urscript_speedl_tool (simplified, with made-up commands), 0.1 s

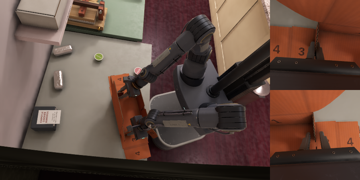R 75 993 419, -54 83 -15, -27 0 96, 26. L 127 1009 205, -38 92 -11, -28 0 96, 2. Base. Camera 1027, 14 90 41, 99 -15 0

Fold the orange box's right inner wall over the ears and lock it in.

right: speedl(in_tool([0.000, 0.000, 0.000, 0.00, 0.00, 0.00]), a=5)
right: rq_move(194)
left: speedl(in_tool([0.000, 0.000, 0.000, 0.00, 0.00, 0.00]), a=5)
left: rq_move(255)
set_base([0.000, 0.000, 0.00])
